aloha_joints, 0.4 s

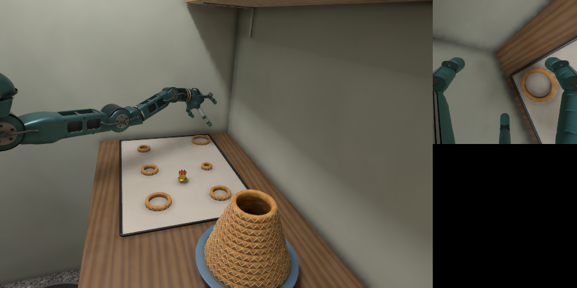R joints -3 76 32 -14 -26 -166, 886 13 152, 67 -4 -74, -74 5 -67, 138, tips 0 -77 153, 67 39 153, -67 39 152. Torso joints 507. Base. Camera -3 -859 583, 68 60 -43, 68 -73 7
[-0.044, 1.321, 0.554, -0.249, -0.457, -2.897, 0.94, 0.000, -0.077, 0.153, 0.067, 0.039, 0.153, -0.067, 0.039, 0.152, 0.507, 0.000, 0.000, 0.000]

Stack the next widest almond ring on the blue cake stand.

[-0.044, 1.329, 0.553, -0.246, -0.464, -2.901, 0.94, 0.000, -0.077, 0.153, 0.066, 0.039, 0.152, -0.066, 0.039, 0.152, 0.459, 0.000, 0.000, 0.000]
